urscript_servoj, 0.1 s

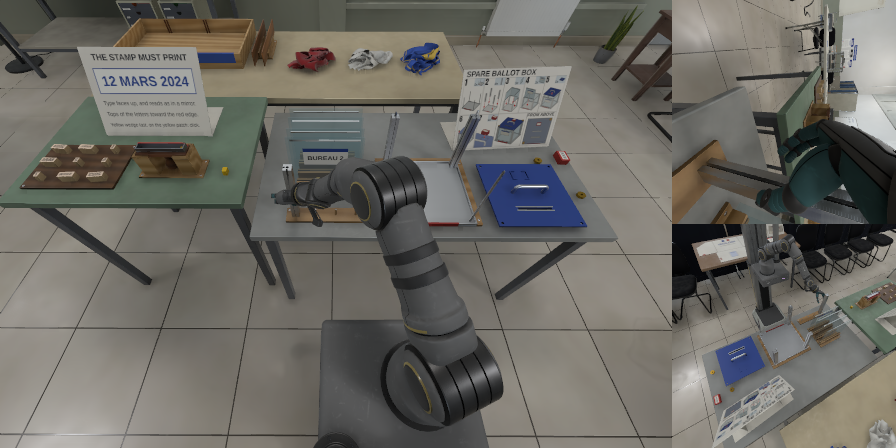R joints -22 51 6 91 -58 -18 -15, 563 301 137, 62 -1 -79, 2 100 0, 46, tips 13 10 104, 18 68 106, 4 68 106. Torso joints 579. Base. Head 0 56. Camera 11 160 819, 56 0 -83, 0 -100 0
servoj([-0.3800, 0.8955, 0.1027, 1.5919, -1.0171, -0.3196, -0.2584])
rq_move(111)
set_thumb([0.013, 0.010, 0.104])
set_index([0.018, 0.068, 0.106])
set_middle([0.004, 0.068, 0.106])
set_torso([0.579])
set_base([0.000, 0.000, 0.0000])
set_head([-0.0009, 0.9779])

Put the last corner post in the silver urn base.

servoj([-0.3365, 1.0074, 0.1370, 1.4535, -1.1345, -0.3006, -0.1852])
set_index([0.018, 0.069, 0.106])
set_middle([0.004, 0.068, 0.105])
